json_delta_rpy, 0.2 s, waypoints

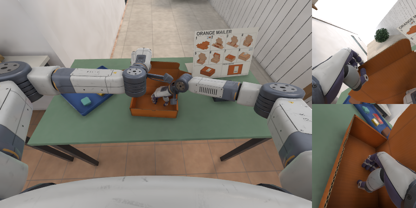R 557 -24 797, 2 0 -100, 34 94 0, 41, tips 14 20 124, 21 77 125, 4 77 125, -12 78 122, -28 81 109. L 595 38 1050, 64 -4 -77, -77 4 -64, 0, tips 17 -39 102, 19 -54 108, 6 -45 62, -10 -42 56, -22 -42 51. Base. Head 0 55. Camera 115 1 1405, 58 0 -81, 0 -100 0

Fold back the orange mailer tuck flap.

{"right": {"position": {"x": -0.1, "y": -2.8, "z": -13.0}, "rotation": {"roll": -0.1, "pitch": 0.7, "yaw": 0.1}, "grip": 0.47, "thumb": {"thumb_x": 1.0, "thumb_y": -2.9, "thumb_z": 0.7}, "index": {"index_x": 0.2, "index_y": 0.0, "index_z": 0.1}, "middle": {"middle_x": 0.2, "middle_y": 0.2, "middle_z": -0.4}, "ring": {"ring_x": 0.0, "ring_y": -0.2, "ring_z": 0.0}, "little": {"little_x": 0.0, "little_y": -0.6, "little_z": -0.1}}, "left": {"position": {"x": 13.8, "y": 0.0, "z": -30.3}, "rotation": {"roll": 0.0, "pitch": -8.5, "yaw": 0.0}, "thumb": {"thumb_x": 3.1, "thumb_y": -12.6, "thumb_z": -4.7}, "index": {"index_x": 3.1, "index_y": 17.5, "index_z": -10.8}, "middle": {"middle_x": 0.0, "middle_y": 0.5, "middle_z": 0.7}, "ring": {"ring_x": -0.2, "ring_y": 0.0, "ring_z": 0.0}, "little": {"little_x": 0.1, "little_y": -0.7, "little_z": 0.0}}}
